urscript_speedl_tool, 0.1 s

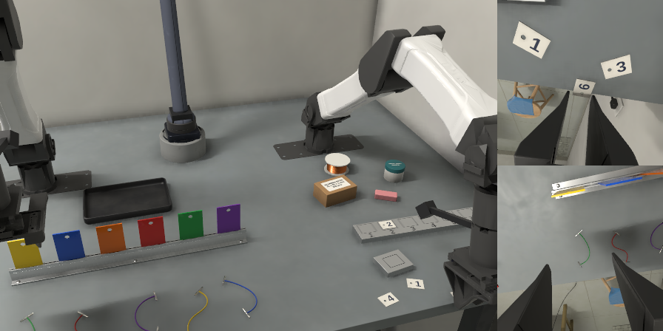R -319 454 520, 3 100 -6, 96 -1 29, 75. L 328 571 538, 7 97 -24, 97 -1 25, 27. Camera 582, 0 53 85, 100 -1 0

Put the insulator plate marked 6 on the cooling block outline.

speedl(in_tool([0.000, 0.000, 0.000, 0.00, 0.00, 0.00]), a=5) # right
rq_move(0) # right
speedl(in_tool([0.011, -0.001, 0.013, 0.00, 0.00, 0.00]), a=5) # left
rq_move(174) # left
